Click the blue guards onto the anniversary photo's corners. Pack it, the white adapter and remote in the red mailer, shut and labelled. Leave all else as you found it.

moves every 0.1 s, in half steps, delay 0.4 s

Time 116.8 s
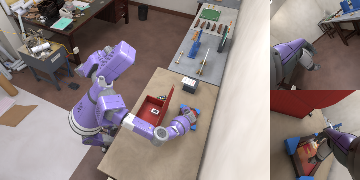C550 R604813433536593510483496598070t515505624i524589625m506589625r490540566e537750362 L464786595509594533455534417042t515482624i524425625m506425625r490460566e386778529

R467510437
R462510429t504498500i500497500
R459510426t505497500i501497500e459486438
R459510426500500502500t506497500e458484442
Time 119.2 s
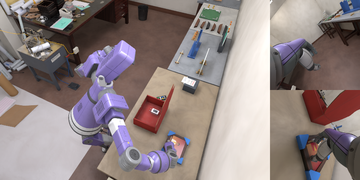C550 R562814359537592511484494599057t510515624i522587625m506588625r490541562e493729321 L464786595509594533455534417042t515482624i524425625m506425625r490460566e386778529

R439510454e445500489
R427510476498502502500r500500501e433500489
R421510501e430496492
R420510518e424500495
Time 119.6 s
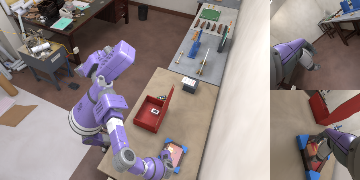C550 R555815347537592511484494599058t510514624i522587625m506588625r490541563e486727319 L464786595509594533455534417042t515482624i524425625m506425625r490460566e386778529

R417510526t504496501e420506497
R420510528498500502500e421506501
R418510530e428496506
R420510530500500502500
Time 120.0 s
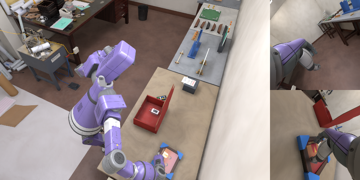C550 R540814344537592510486495599063t511509624i522585625m506588625r490541564e471726317 L464786595509594533455534417042t515482624i524425625m506425625r490460566e386778529

R420510528
R420510528500500502500
R418510530
R422508530
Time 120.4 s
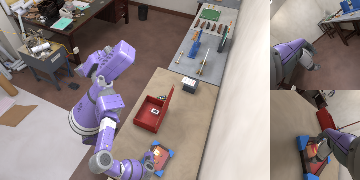C550 R526814349537592509487495599063t511508624i521584625m506588625r490541564e456725318 L464786595509594533455534417042t515482624i524425625m506425625r490460566e386778529

R429508526
R445504520500500502500
R465484510
R485462505e482466515
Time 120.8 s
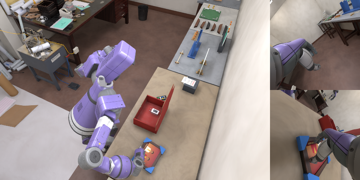C550 R511814355537592509487495599063t511508624i521584625m506588625r490541564e444721322 L464786595509594533455534417042t515482624i524425625m506425625r490460566e386778529

R496448503
R500452502t501498500m500501501r500500502
R500470500
Ri500501500m500501500
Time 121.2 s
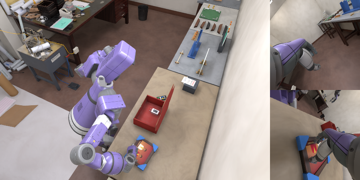C550 R502812358537593509487495599066t514507625i524588625m506588625r490541564e437717325 L464786595509594533455534417042t515482624i524425625m506425625r490460566e386778529

hold
hold
hold
Lt504498500i500496500m500499501
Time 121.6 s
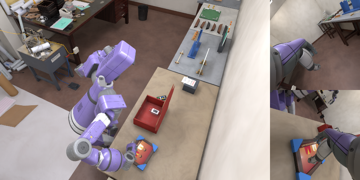C550 R502804358536593509487495599069t515505625i524588625m506589626r490541566e435712328 L464786595509594533455534417042t515482624i524425625m506425625r490460566e386778529

Lt524486499i503476499m500486503r500501507
Lt546465488i507453489m500457500r498493533
Lt546444471i509442474m500437486r493452553
Lt529447466i507456471m499439472r487401526
Lt508465474i504476478r488403492
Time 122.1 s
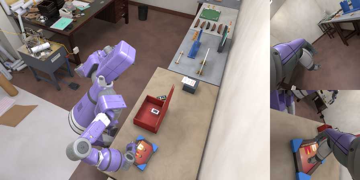C550 R502804358537593510487495599070t515505625i524589625m506589625r490541566e435712328 L464786595509594533455534417047t530474625i526409626m506416627r490461571e386778529

Lt503486487m500483483r496445477
Lt497494496m500494493r499481482
Lt498496498
hold
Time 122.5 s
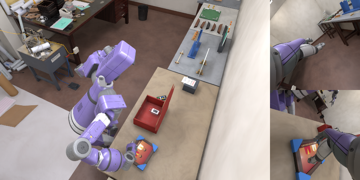C550 R502804358537593510487495599070t515505625i524589625m506589625r490541566e435712328 L464786595509594533455534417050t570417590i534356595m506347602r477362604e386778529

Rt503502500i500504500m500501500
Rt524512500i502517497m500511501r500499507
Rt547540490i505534489m500534497r499507532
Rt549566472i509546475m499555482r493547553
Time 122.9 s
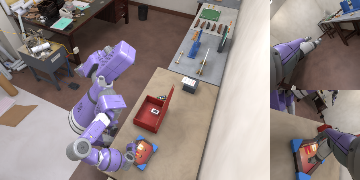C550 R502804358537593510487495599070t515505625i524589625m506589625r490541566e435712328 L464786595509594533455534417049t569413587i534354593m506343597r477352593e386778529

Rt526570463i507534477m499548478r489598526
Rt506546471i504518484m499531477r488597492
Rt501517487i502508490m500513486r492559472
Rt497506497i501505493r498516486
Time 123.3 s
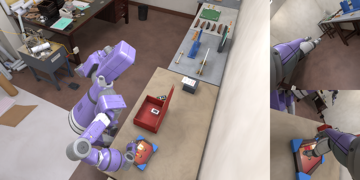C550 R502804358537593510487495599069t563541616i529625614m506625622r489550603e435712328 L464786595509594533455534417048t569412587i534354593m506343597r477352593e386778529

Rt498503498r499505495
R513500496498500500500
R537498490496498501500r500502498
R565502487494492499500
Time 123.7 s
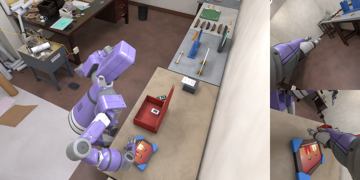C550 R502804358537593510487495599049t572584588i534643597m506654602r477646596e435712328 L464786595509594533455534417048t569412587i534354593m506343597r477352593e386778529

R589508489492482499500
R607510494489476498500
R614506503487474498500
R615502511487476498500
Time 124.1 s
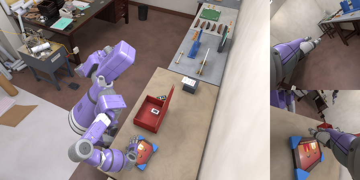C550 R508804356536593508485497599046t568588586i534643597m506654602r477648593e441713325 L464786595509594533455534417048t569412587i534354593m506343597r477352593e386778529

R614498515487478498500
R613492519489478498500
R612488524489480498500
R608484524491484497500
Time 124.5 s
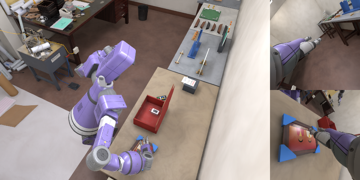C550 R534806357535593507466506594046t568588586i534643597m506654602r477648593e465719318 L464786595509594533455534417048t569412587i534354593m506343597r477352593e386778529

R608482528493488497500
R607478530494490499500
R607474532494492499500
R607470534
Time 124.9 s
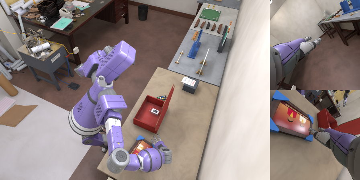C550 R554803361535593506455511588046t568588586i534643597m506654602r477648593e487727319 L464786595509594533455534417048t569412587i534354593m506343597r477352593e386778529

R604466537498502500500
R600462538500506500500
R598460540502510500500
R597456542504516499500
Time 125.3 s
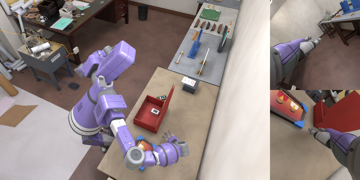C550 R576798367535593505450514585046t568588586i534643597m506654602r477648593e506735327 L464786595509594533455534417048t569412587i534354593m506343597r477352593e386778529

R591450545506524499500e566496564
R587442546508532499500e553486560
R581434547512542500500e546480553
R569434547516552501500
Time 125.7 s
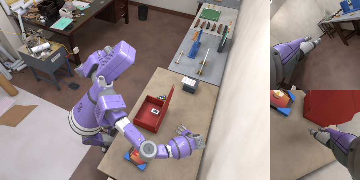C550 R596790376534594504455512589046t568588586i534643597m506654602r477648593e523741340 L464786595509594533455534417048t569412587i534354593m506343597r477352593e386778529

R554432544520560501500
R532434535520564499500
R511440527522564498500
R495448519522562500500
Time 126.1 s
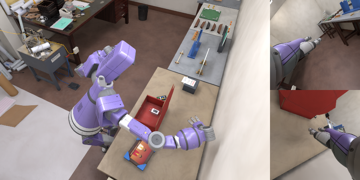C550 R613778385534594503482504598046t568588586i534643597m506654602r477648593e533737351 L464786595509594533455534417048t569412587i534354593m506343597r477352593e386778529

R482454515522560500500
R471460511520556501500
R463464508520554501500
R458470503518552501500
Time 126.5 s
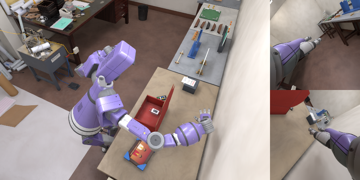C550 R616764392534594501531488594046t568588586i534643597m506654602r477648593e528735345 L464786595509594533455534417048t569412587i534354593m506343597r477352593e386778529

R453474500518550501500
R449478497518550501500
R440480494518552501500
R432484491518554501500
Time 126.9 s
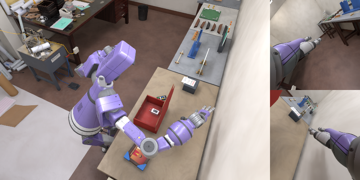C550 R610757393535594500561478576046t568588586i534643597m506654602r477648593e519733335 L464786595509594533455534417048t569412587i534354593m506343597r477352593e386778529

R425490486518556501500
R433496487516550499500
R445504489514540500500
R466506494510526500500
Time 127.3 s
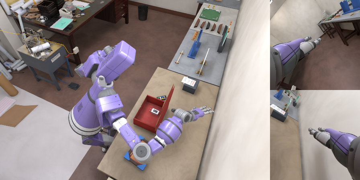C550 R598753392534594499584470546046t568588586i534643597m506654602r477648593e510732329 L464786595509594533455534417048t569412587i534354593m506343597r477352593e386778529

R485506496
hold
hold
hold
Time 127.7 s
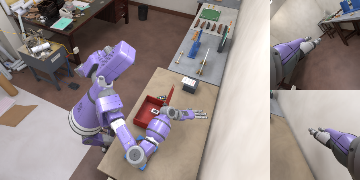C550 R586753390535594498593466516046t568588586i534643597m506654602r477648593e504732325 L464786595509594533455534417048t569412587i534354593m506343597r477352593e386778529

hold
R500498502
R501496504
R501496506498498500500
R502496510498496498500
R502494514498496498500
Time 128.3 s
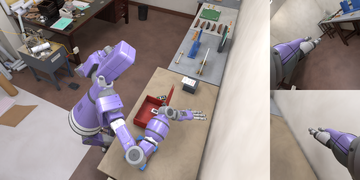C550 R586753390535594498593466516046t568588586i534643597m506654602r477648593e504732325 L464786595509594533455534417048t569412587i534354593m506343597r477352593e386778529

R501492516498496498500
R501490518498496498500
R501490520499494496500
R502490522499494496500
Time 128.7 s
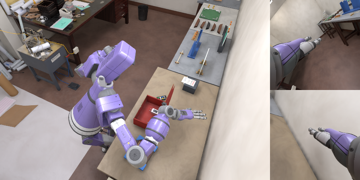C550 R586753391535594498592466518046t568588586i534643597m506654602r477648593e505732326 L464786595509594533455534417048t569412587i534354593m506343597r477352593e386778529

R500492524500494498500e516512509 Le502500500
R500492524502494498500e516520513
R498496523e518522513
R499494520504496497500e514524510
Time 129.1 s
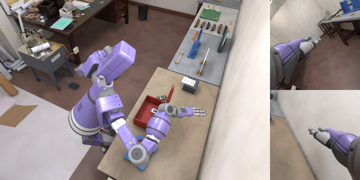C550 R587751395537593498591464522046t568588586i534643597m506654602r477648593e508732328 L464786595509594533455534417048t569412587i534354593m506343597r477352593e386778529

R499494516504496497500e512526510
R498498513506496499500e510532510
R499498506506498501500e505534505
R498502498508502501500e503538508
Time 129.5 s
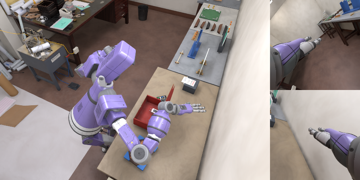C550 R586749400538592501590463524046t568588586i534643597m506654602r477648593e512736330 L464786595509594533455534417048t569412587i534354593m506343597r477352593e386779529

R498502490508504501500e496540503
R499506480509506503500e490542500
R499508470509508503500e486544500
R499512458509512503500e477546496
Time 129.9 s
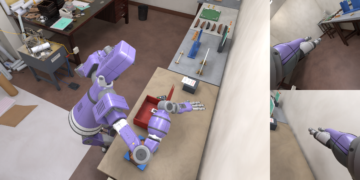C550 R586749402538592505589462524046t568588586i534643597m506654602r477648593e513743331 L464786595509594533455534417048t569412587i534354593m506343597r477352593e386779529

R495514448509514503500e473542496
R493516436507518503500e464542492
R490518429505520505500e462536490
R488516421505522505500e455528485
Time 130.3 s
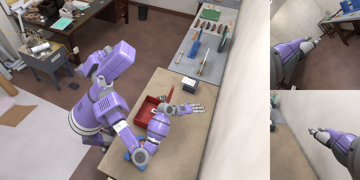C550 R586751396537592509591462516046t568588586i534643597m506654602r477648593e510752331 L464786595509594533455534417048t569412587i534354593m506343597r477352593e386779529

R485516411503522504500e451526486
R480516408501524504500e447522485
R473516403499526504500e445516485
R469510404497526505500e445508485
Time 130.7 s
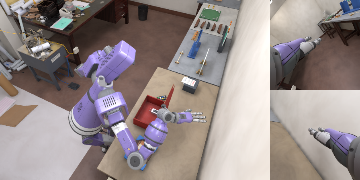C550 R584754384536593509593464504046t568588586i534643597m506654602r477648593e502760330 L464786595509594533455534417048t569412587i534354593m506343597r477352593e386779529

R466508406495524505500e445506485
R464504407492524503500e445498485
R463500413490524504500e449494484
R460494418490522504500e451490486
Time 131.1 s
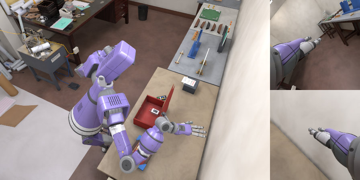C550 R579757365534594504593466488046t568588586i534643597m506654602r477648593e490764327 L464786595509594533455534417048t569412587i534354593m506343597r477352593e386779529

R461492426490520504500e456488489
R462492433492518503500e460486491
R466490443492516503500e466484492
R469490450492514501500e468486493
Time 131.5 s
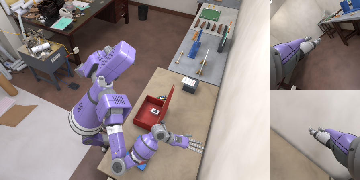C550 R572757345532595494591467474046t568588586i534643597m506654602r477648593e479764324 L464786595509594533455534417048t569412587i534354593m506343597r477352593e386779529

R473486458492512501500e475484494
R478490467492510501500e479490495
R484492476494508501500e485492496
R489496486e487496498
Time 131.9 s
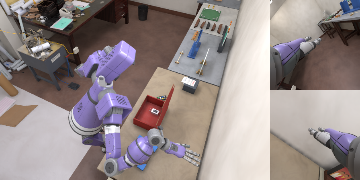C550 R564756332529595485588468464046t568588586i534643597m506654602r477648593e472761322 L464786595509594533455534417048t569412587i534354593m506343597r477352593e386778529

R495496493
hold
R500500500
hold
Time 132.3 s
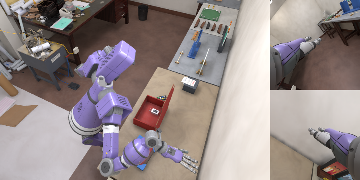C550 R560754325527594479585466460046t568588586i534643597m506654602r477648593e468759321 L464786595509594533455534417048t569412587i534354593m506343597r477352593e386779529

hold
R515480504510504500500i500498502m500498502r500495506
R532458509518510499500
R555446525525514494500
R569450545528514487500i500501499m500501499r501496504
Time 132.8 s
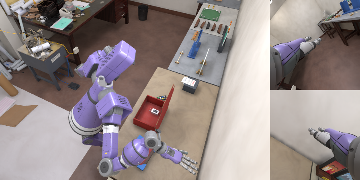C550 R559753325527594479585466460046t568588586i534643597m506654602r477648593e468759321 L464786595509594533455534417048t569412587i534354593m506343597r477352593e386778529

R570462565528514485500i500501498m500501498r501495505
R561476575524512484500i500501499m500501499
R544490568518510489500
R529496552515506491500i500501499m500501499
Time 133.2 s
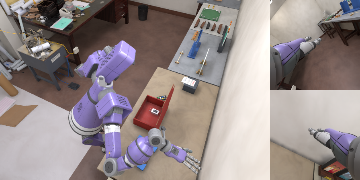C550 R567745329529595490581470450041t568588586i533639602m506649607r477643599e481751320 L464786595509594533455534417048t569412587i534354593m506343597r477352593e386778529

R513500526
R504500510
hold
hold
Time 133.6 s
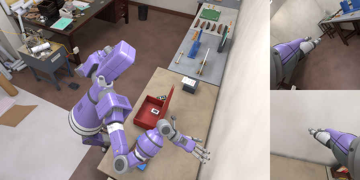C550 R579741343537593502574472439042t568588586i533639602m506650607r478639604e490744321 L464786595509594533455534417048t569412587i534354593m506343597r477352593e386778529

hold
Ri501504495m500504494
Ri501503496m500503496r500498502
Rt498502500i500501498m500501498r500497503e509512505
Rt496503499i500499500m500499500r501495504e514520508
Rt495503499r501496504e516524509
Rt497502499r501496504e514522510
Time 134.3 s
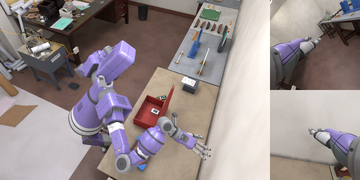C550 R580741345538592504574472438043t568588586i533640600m506651606r478638604e491744321 L464786595509594533455534417048t569412587i534354593m506343597r477352593e386778529

Rt496502499r501495503e516524511
Rt497502499e516524511
Rt497502499r500497502e518526513
Rt498501499r500494504e521528517
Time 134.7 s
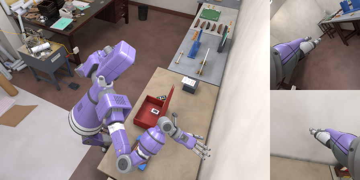C550 R580741345538592504574472438036t564591585i533637604m506647610r479634609e493749323 L464786595509594533455534417048t569412587i534354593m506343597r477352593e386779529

Rr501493504e523528518
R502500500e524530520
Rt507496502r498514490
Rr498514490
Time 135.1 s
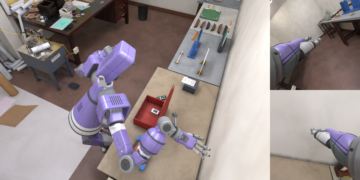C550 R580741345538592504574472438034t561593584i533637604m506647610r480628612e497754325 L464786595509594533455534417048t569412587i534354593m506343597r477352593e386778529

Rt506496502r498512491
Rt504497501
hold
Rr500501499
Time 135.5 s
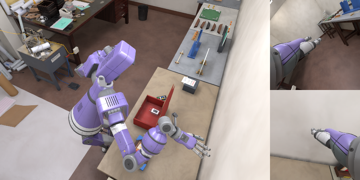C550 R580741345538592504574472438036t564591585i533637604m506647610r479631610e500758328 L464786595509594533455534417048t569412587i534354593m506343597r477352593e386778529

hold
B499501498
B498504491
B495508480
B493513468
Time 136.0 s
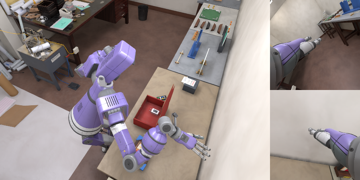C550 R580741345538592504574472438039t569587587i533637604m506647610r478639604e500758328 L464786595509594533455534417048t569412587i534354593m506343597r477352593e386778529

B490517456
B488522446
B487525438
B485529431
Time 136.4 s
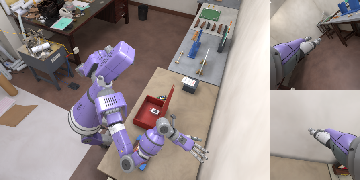C550 R573741340538592502571473435039t569587587i533637604m506647610r478639604e492758327 L470786595511594533451534420048t569412587i534354593m506343597r477352593e388778533

B484531424
B483533419
B483534416
B483535416
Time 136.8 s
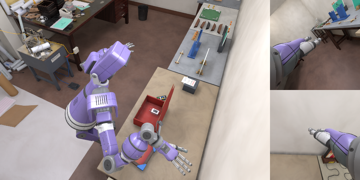C550 R542741324538592495556473422039t569587587i533637604m506647610r478639604e465758326 L491786594517594530436534431048t569412587i534354593m506343597r477352593e397778547

B483535416
B483533419
B484530426
B485528430
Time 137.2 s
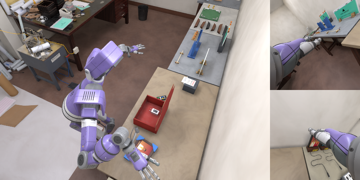C550 R501741312536592486536473411039t569587587i533637604m506647610r478639604e428758333 L516786588524594525421534448048t569412587i534354593m506343597r477352593e413778564

B486526436
B488522446
B490519455
B493514466
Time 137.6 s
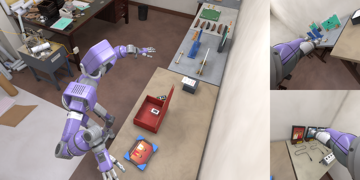C550 R468741311533592480519473406039t569587587i533637604m506647610r478639604e395758348 L534786578528594520413534464048t569412587i534354593m506343597r477352593e432778576

B495509478
B498504490
hold
hold
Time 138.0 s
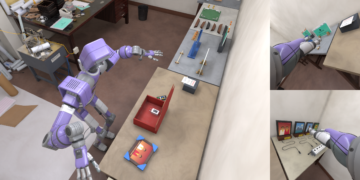C550 R444741314530592475506472404039t569587587i533637604m506647610r478639604e377758360 L546786570530594516409534476048t569412587i534354593m506343597r477352593e444778581

hold
hold
hold
hold
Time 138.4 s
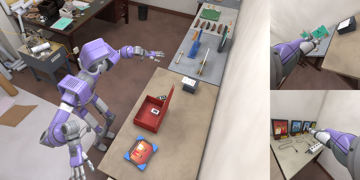C550 R442741314529592475504472404039t569587587i533637604m506647610r478639604e375758361 L548786568531594516409534477048t569412587i534354593m506343597r477352593e446778581

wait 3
R520502509505502495500
R544506519508504488500
R566512529513504484500
R582518539517504481500
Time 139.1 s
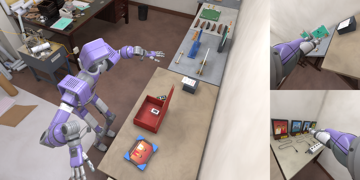C550 R441741314529592475504472404039t569587587i533637604m506647610r478639604e375758361 L547786569531594516409534477048t569412587i534354593m506343597r477352593e446778581

R587524546521506478500
R585528548521506480500
R579534549523504482500
R573538548524504484500e490342502
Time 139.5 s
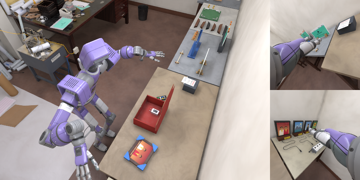C550 R454743320538591482499481402039t569587587i533637604m506647610r478639604e377751359 L547786569531594516409534477048t569412587i534354593m506343597r477352593e446778581

R572542551524504486500e504330510
R575548556526504487500e538360510
R577554556528502487500e562412504
R574560554531502489500
